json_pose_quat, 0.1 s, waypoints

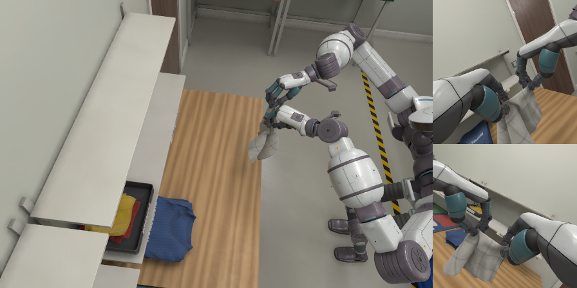R 792 -49 1233, 39 26 -88, 87 22 45, 0, tips 22 55 151, 30 72 154, 6 68 152. L 792 56 1231, 35 -30 -89, -84 32 -44, 0, tips 22 -52 151, 31 -71 154, 6 -72 153. Base. Camera 998 883 2194, 1 -59 -81, -99 -10 7
{"right": {"position": [0.792, -0.049, 1.233], "rotation": [0.083, 0.581, 0.777, 0.227], "gripper": 0.000, "thumb": [0.022, 0.055, 0.151], "index": [0.030, 0.072, 0.154], "middle": [0.006, 0.068, 0.152]}, "left": {"position": [0.792, 0.056, 1.231], "rotation": [0.064, -0.537, 0.810, -0.229], "gripper": 0.000, "thumb": [0.022, -0.052, 0.151], "index": [0.031, -0.071, 0.154], "middle": [0.006, -0.072, 0.153]}, "base": [0.000, 0.000, 0.000]}

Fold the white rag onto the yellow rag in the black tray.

{"right": {"position": [0.792, -0.049, 1.232], "rotation": [0.082, 0.585, 0.774, 0.228], "thumb": [0.024, 0.069, 0.144], "index": [0.029, 0.056, 0.148], "middle": [0.006, 0.065, 0.152]}, "left": {"position": [0.793, 0.056, 1.231], "rotation": [0.063, -0.536, 0.810, -0.227], "thumb": [0.024, -0.069, 0.144], "index": [0.030, -0.057, 0.149], "middle": [0.006, -0.067, 0.151]}}
